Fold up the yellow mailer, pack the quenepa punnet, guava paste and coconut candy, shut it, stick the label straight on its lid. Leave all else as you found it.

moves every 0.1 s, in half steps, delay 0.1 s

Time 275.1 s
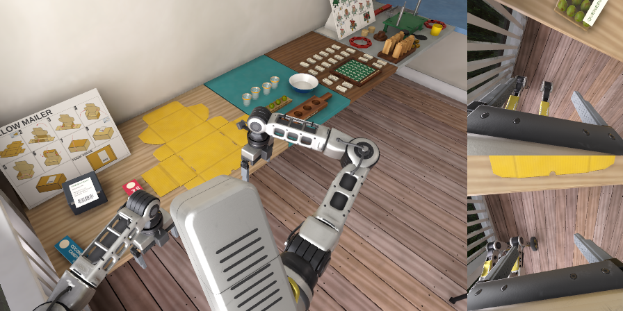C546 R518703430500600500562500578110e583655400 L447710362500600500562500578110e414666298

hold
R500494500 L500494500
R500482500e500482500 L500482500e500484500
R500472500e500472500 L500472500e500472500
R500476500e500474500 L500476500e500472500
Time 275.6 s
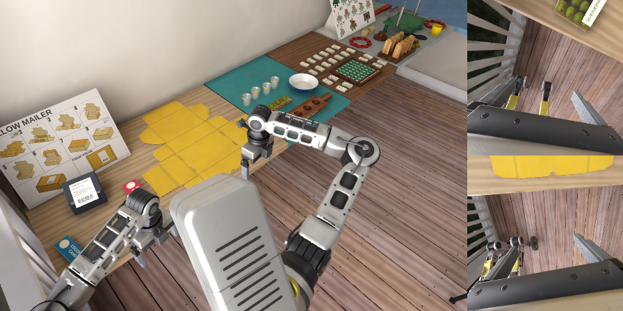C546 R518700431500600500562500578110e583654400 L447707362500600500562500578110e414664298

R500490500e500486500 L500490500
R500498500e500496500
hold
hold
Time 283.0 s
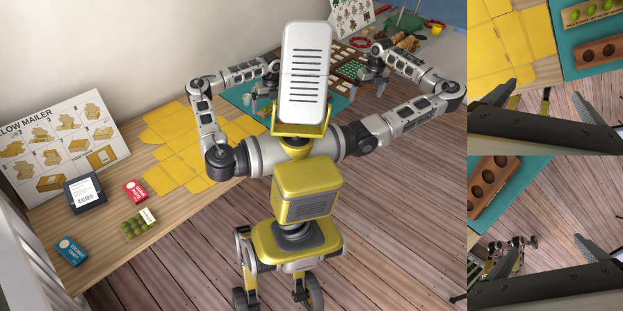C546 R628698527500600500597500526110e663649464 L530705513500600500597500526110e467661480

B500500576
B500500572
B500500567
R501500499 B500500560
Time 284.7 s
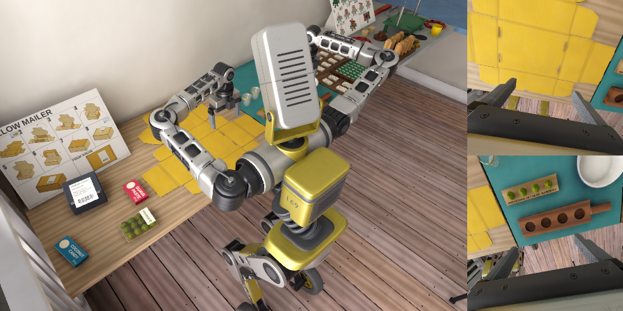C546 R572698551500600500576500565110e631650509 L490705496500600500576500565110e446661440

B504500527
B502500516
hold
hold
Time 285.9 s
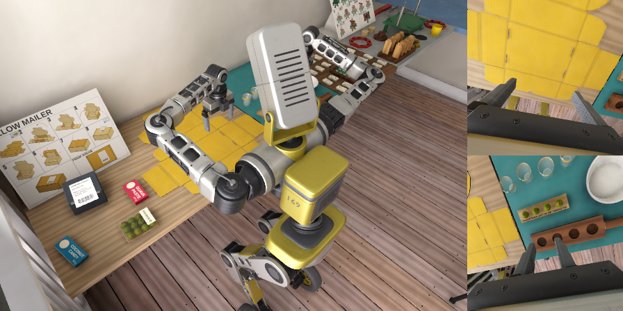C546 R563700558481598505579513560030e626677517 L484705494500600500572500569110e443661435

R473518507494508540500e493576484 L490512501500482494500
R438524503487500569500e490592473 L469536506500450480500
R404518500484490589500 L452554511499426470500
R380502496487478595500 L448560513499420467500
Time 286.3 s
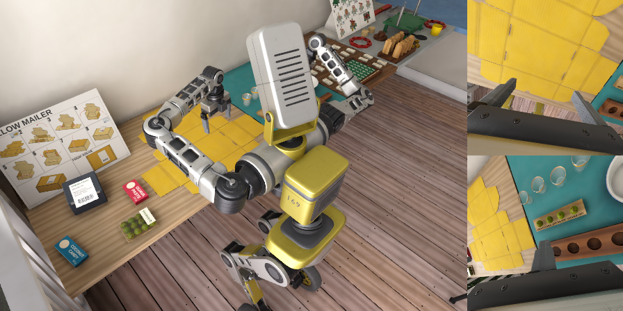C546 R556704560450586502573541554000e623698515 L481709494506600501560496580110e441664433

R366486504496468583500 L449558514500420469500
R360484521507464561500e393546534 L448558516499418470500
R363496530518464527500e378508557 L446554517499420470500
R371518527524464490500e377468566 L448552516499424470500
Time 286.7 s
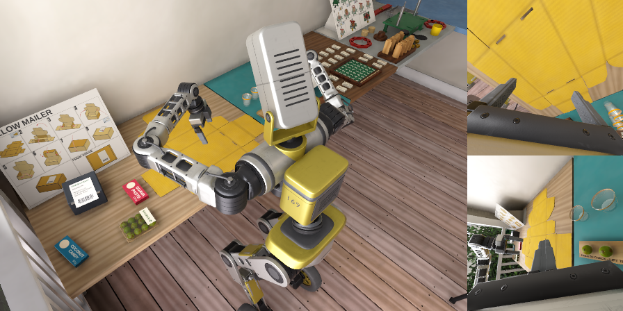C546 R529703561412544483525574562000e606716516 L470721497527596510502489599110e434675424

R380538521527470459500 L448552516500426472500
R384556520528480438500 L446554517500422472500
R387572520528496424500 L452548514500432475500e489534463
R388576524531516421500 L473526507500462486500e493514479
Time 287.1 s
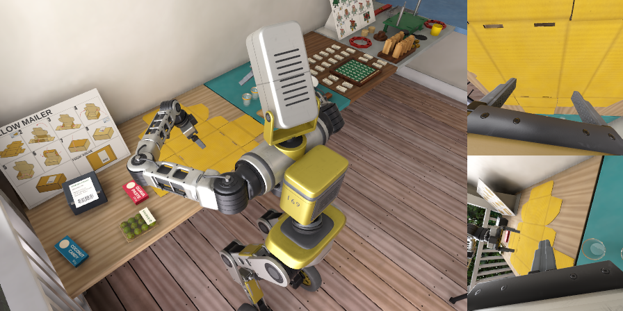C546 R501711566429565473523557579000e580706529 L459733501536589527446496584110e430685414

R391570527537536426500
R391560524544558436500
R402558524544560453500
R432570531528538477500
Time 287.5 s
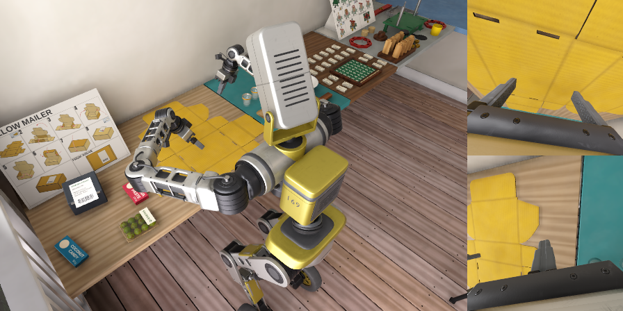C546 R477725570470595504561516578000e550694528 L455736502537587533432500574110e429687412

R469572534
R493546524504504499500
hold
hold
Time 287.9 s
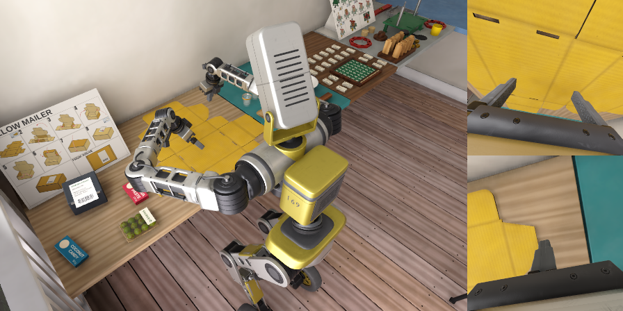C546 R467738575481596519573501568000e535690521 L455736502537587533433500574110e429687412

hold
R503502503
hold
Re506494503
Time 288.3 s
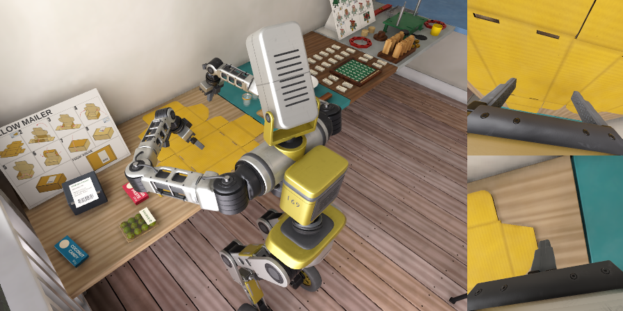C546 R467738575481596520574500568000e535690521 L455736502537587533433500574110e429687412

R500500500e507488507
Re508484508
Re508482508
hold
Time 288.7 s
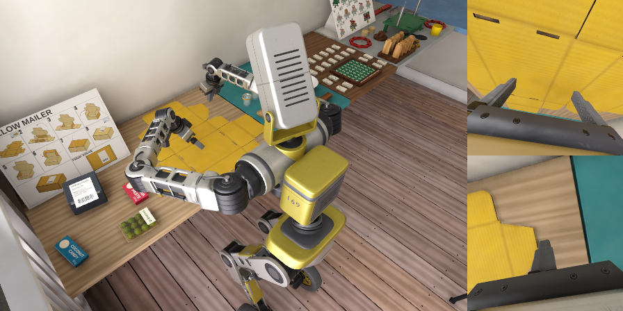C546 R467738575481596521574500568000e536688522 L455736502537587533433500574110e429687412

Re504482507
Re504478507
Re506478506
R501500499e501478507
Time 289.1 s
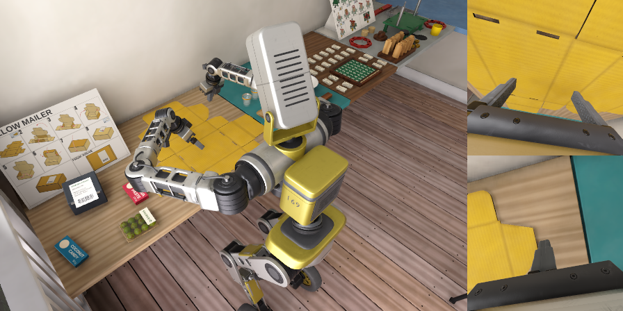C546 R467738576481596521574500567000e537684524 L455736502537587533433500574110e429687412

Re503478506
hold
hold
hold
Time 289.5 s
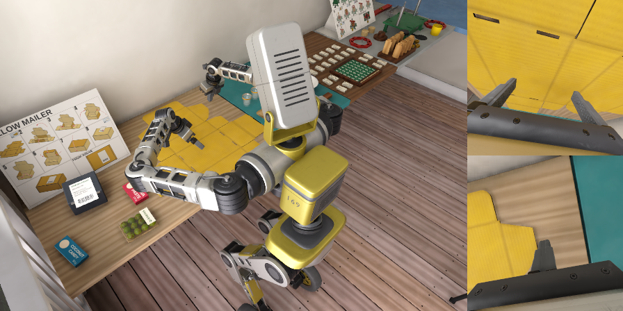C546 R467738575481596521574500567000e538680525 L455736502537587533433500574110e429687412

R499524499 L499528501501500499500
R496544499 L499554501
R493542496 L500552500
R494526494500502500500 L500530500
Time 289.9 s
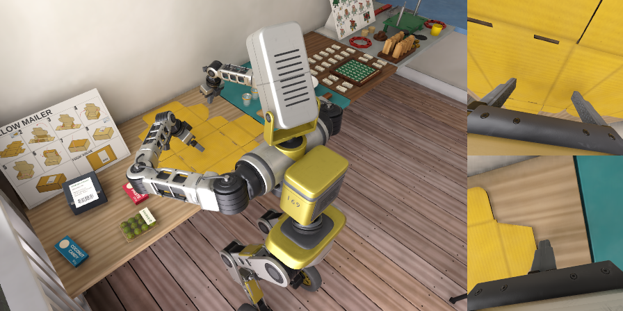C546 R467743575481596520574500568000e537683524 L455742502537586534433500574110e429690412

R496510496 L500522500
R496506499 L500530500
R490504493 L500532500
R486502489
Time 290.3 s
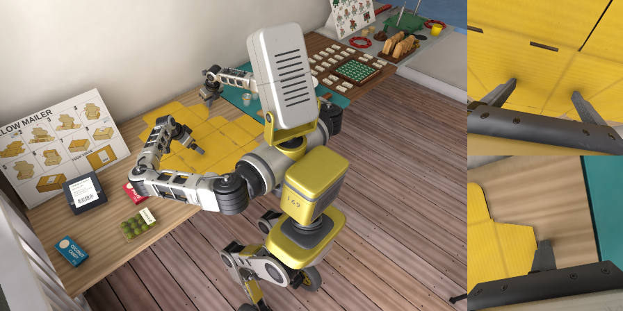C546 R466745574481596521574500567000e535684522 L455744502538586535433500574110e430692412

R484490490
R489474494
R486460492
R480454486
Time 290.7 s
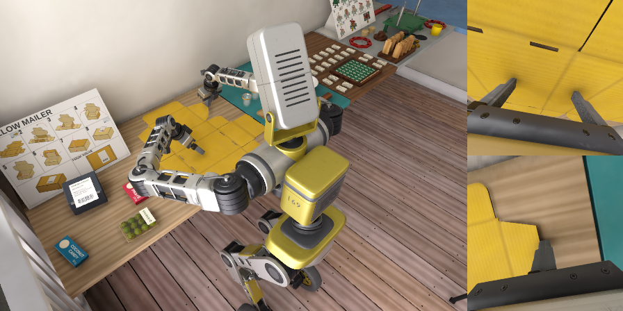C546 R465743573482596521575499566000e534683522 L455744502538586535433500574110e430692411

R473454479
R472462477494504503500
R499496501477532520500
R528526525459562535500 L500528500
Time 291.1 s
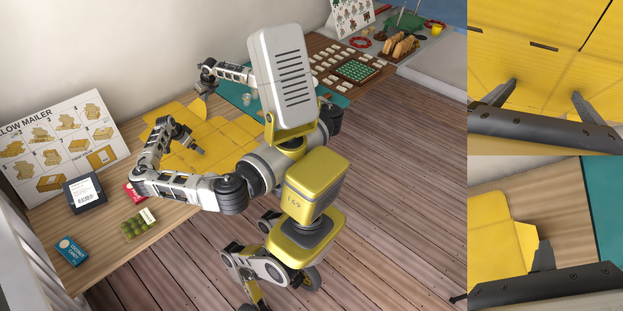C546 R461734570482596521576500566000e533679521 L455744502538586535433500574110e430692412

R540528528449580534500 L500508497
R530508516451584524500e538508521 L496486487
R523494503452586517500e534500520 L477474452
R521490501451586516500 L459470417
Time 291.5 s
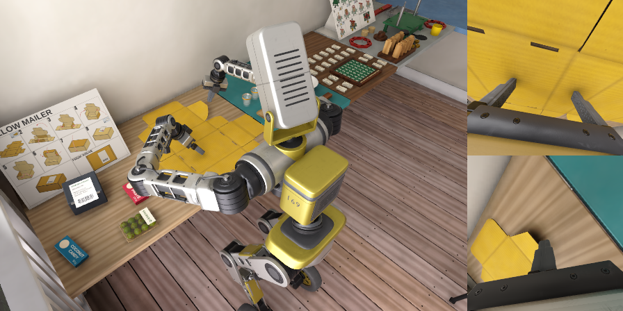C546 R467738574467594503594532514000e542683527 L455743501538586534433500574110e429691411

R520494500449584514500 L446484398497500503500e473482402
R517496500451584513500 L443494395496500504500e480478404
R510496496448582507500 L439500397496500504500
R503498492442580501540 L436506397494500506500
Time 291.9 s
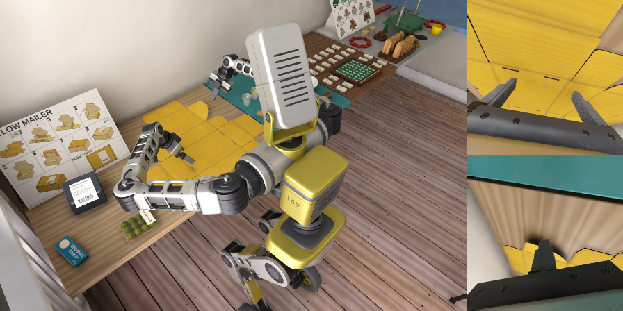C546 R471736574456590494577534445000e550684530 L444739482535587533433500574110e424687391

R497500489441580497540 L438510398492502506500
R497500489441580497532 L442508405493502504500
R497496492442580499500 L463504441496500504500
R497498492441580497500e520508506 L487502479
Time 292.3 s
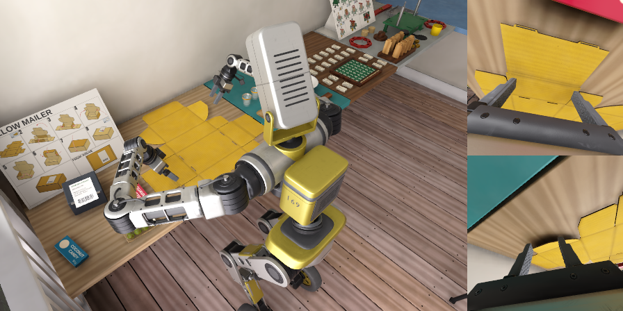C546 R471735572451586485537505407050e551686530 L433740463533590529433500574110e424685373

R494502489436576499500e518510504
R494502486436568499500
R494502486451548499500
R494502489467528499500
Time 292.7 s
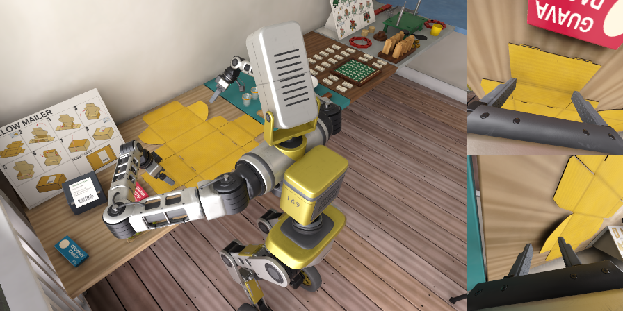C546 R471735569440577477477457413050e555689531 L430741458531591529433500574110e424684371

R496502493477518500500
R496504493480516500500
R497504494482516499500
R496502493480516500500
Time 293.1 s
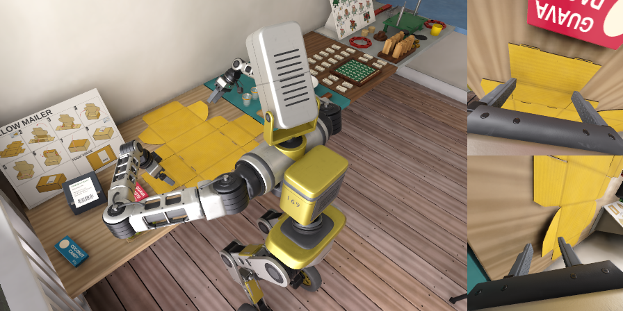C546 R470735568436572473463440429050e555691531 L430741458531591528433500574110e424684371

R494500492480516500500e507490504
R494502492480516500500e510468510
R497502494482516499500e506458511
R500502497482516499500e500462508
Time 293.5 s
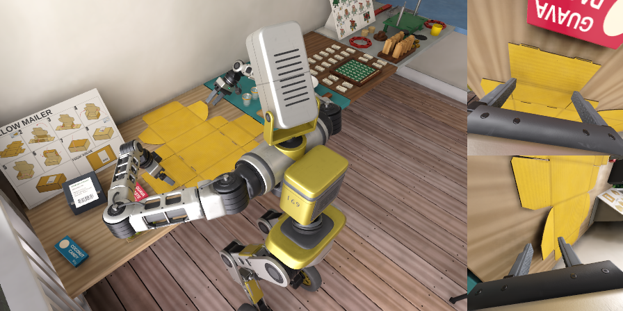C546 R468736566433569471456432441050e556688532 L430741458531591528433500574110e424684371

R500502497483514500500e499472504
hold
hold
hold
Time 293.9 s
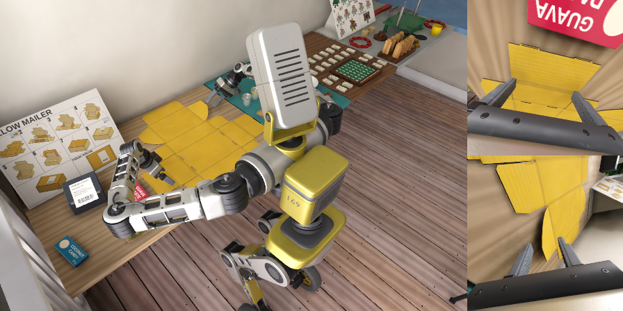C546 R468736565431565470450426455050e556682533 L430741458531591529433500574110e424684371

R500500500
R496502496 L500504500
R484512487 L497514500
R470518476 L497522500
R458514466 L499522501
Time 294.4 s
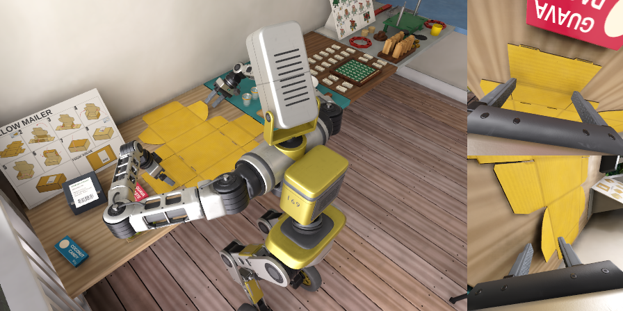C546 R467737564430565470450426455050e555683532 L430742458531591528433500574110e424685371

R456504465501500501460e479480493 L500520500
R470502473504500504460e496482499 L500526500
R486506486507500507460 L500534500
R493504493507500507485 L501534499
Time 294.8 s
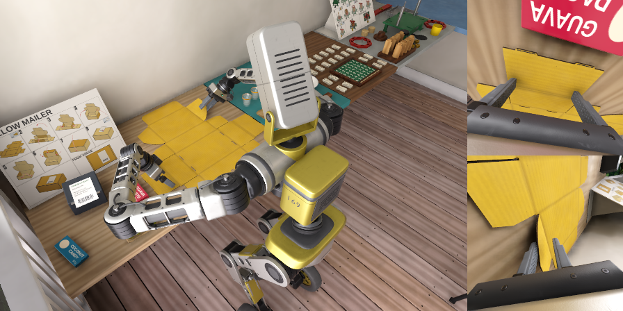C546 R459739558430565471451426454015e552681531 L429744458531590529433500574110e425686372

R499494496508500511500
R506468492516498533500e578514518
R516444487527492552500e610544517
R528430477534482559500e612566504 L500534497
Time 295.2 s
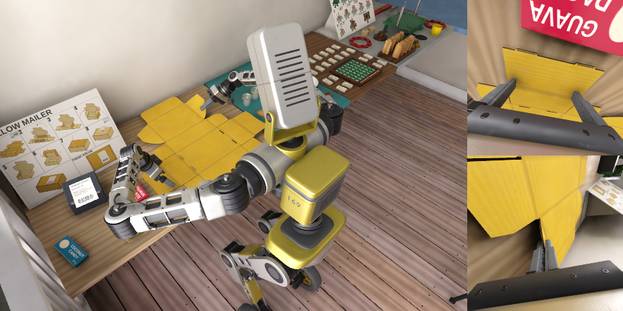C546 R459737556424560474457425450003e560682534 L429744458532590529433500574110e425686372

R537428466540472559500e592576490
R545436458545464554500e574580477 L500534497499498501500
R551448449550462549500e558578470
R555460445554462545500e551560472
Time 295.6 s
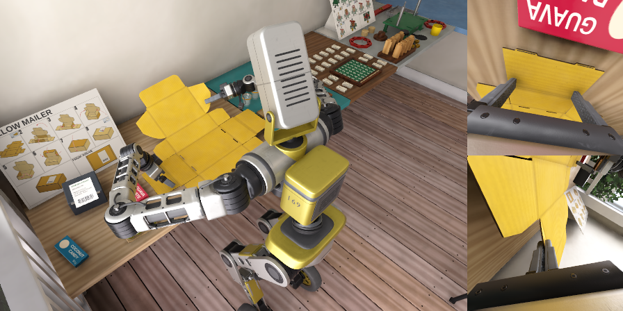C546 R466721550407526474502434425003e581697532 L430744458533590529435500576110e424686372

R557470441558462544500e544546473
R558482439561462544500e533542473
R558494439561460544500e523538475
R555504439561458547500e511530480
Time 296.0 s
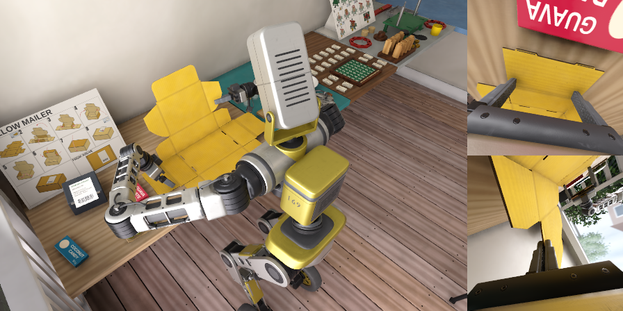C546 R478713538409508458539476411003e590709526 L430744458533590529435500576110e424686372

R554514441565456548500
R551524441568456545500
R547534445568458540500
R540540449569460533500
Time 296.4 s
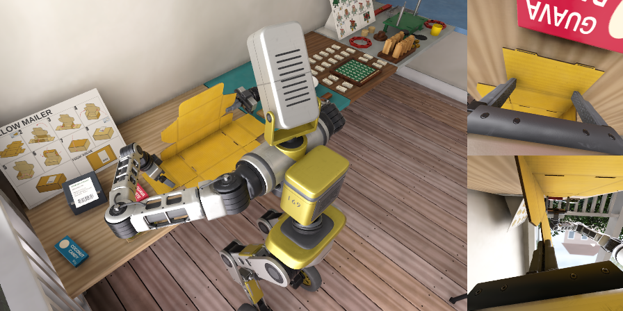C546 R490715525424502435561534429002e592715522 L430744458533590528435500576110e424686372

R534544455569462527500
R525544460568466520500
R518542467559472514500
R511536475547480510500
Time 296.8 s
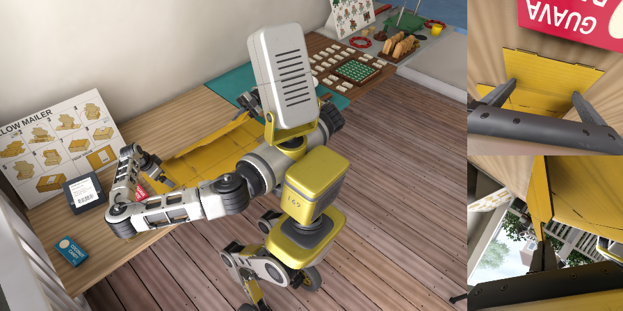C546 R498722517439520424563570468002e593714522 L430744458533590528435500576110e424686372

R508532480531486503500
R506528483516490496500 L497534497
hold
hold
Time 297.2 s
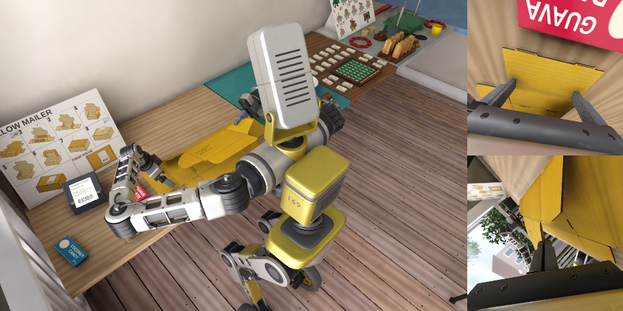C546 R500726514442537427556582497002e596713522 L430744458533590528435500576110e424686372

hold
hold
hold
hold
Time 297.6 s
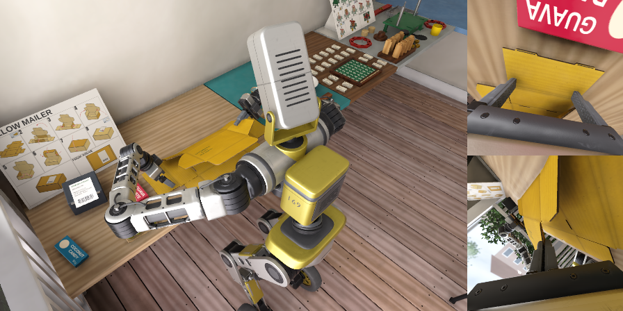C546 R500726513442538427556583498002e596713522 L430744458533590529435500576110e424686372

hold
hold
hold
hold
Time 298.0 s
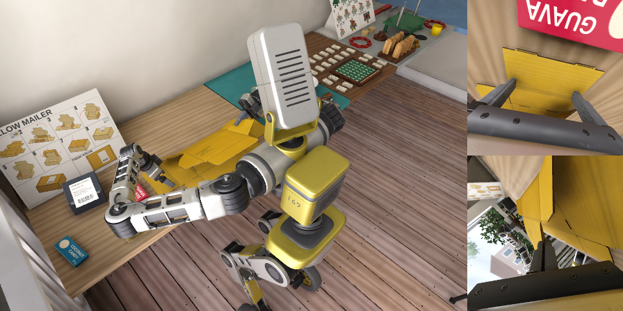C546 R500726513443538427557582498002e596713522 L430744458533590529435500576110e424686372

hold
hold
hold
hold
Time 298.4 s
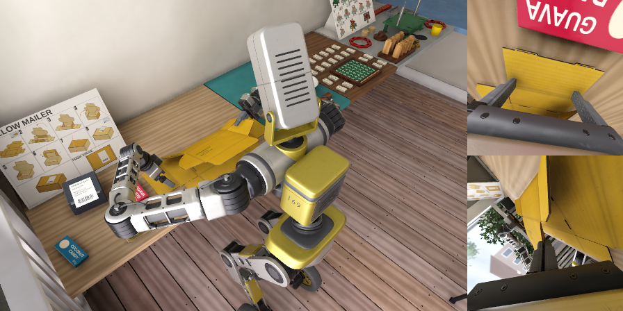C546 R501727513443538427557582499002e596713522 L430744458533590529435500576110e424686372

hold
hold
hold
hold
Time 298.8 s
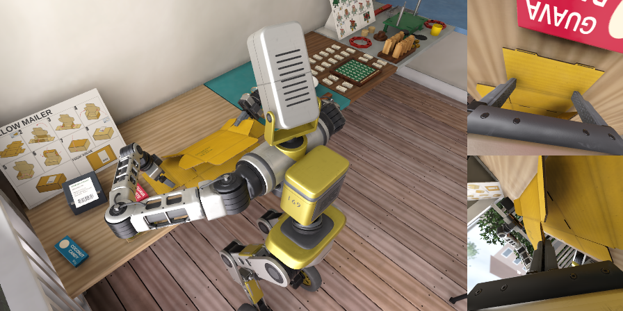C546 R501727513444538427558582499002e596713522 L430744458533590529435500576110e424686372

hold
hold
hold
R497512494
